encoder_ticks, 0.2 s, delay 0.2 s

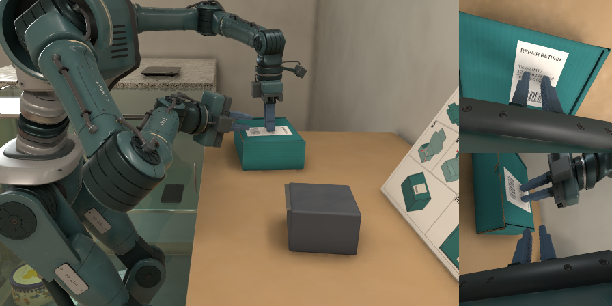R joints 37 51 -79 138 -26 -52 -9, 399 -47 948, 81 54 -22, 23 5 97, 13. L joints 91 24 -99 92 88 -81 67, 481 70 908, 5 0 -100, -3 -100 -1, 20. Torso joints 385. Base. Camera 260 -1001 1204, 10 94 -32, 99 -11 1
2472,2624,1145,3622,1752,1460,1941,13,3079,2319,923,3092,3046,1131,2807,20,385,0,0,2048

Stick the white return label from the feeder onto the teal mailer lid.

2479,2767,1194,3642,1776,1570,1999,13,3075,2323,923,3100,3042,1132,2813,20,385,0,0,2048
